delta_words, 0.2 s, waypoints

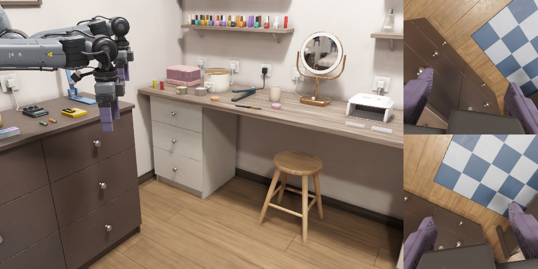R -268 324 916, 0 100 0, 5 0 -100, 94. L -316 292 1315, 0 100 0, 5 0 -100, 94. Base. Camera 578, 0 37 93, 100 0 0

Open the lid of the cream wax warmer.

R right 1 L right 1 B535538499
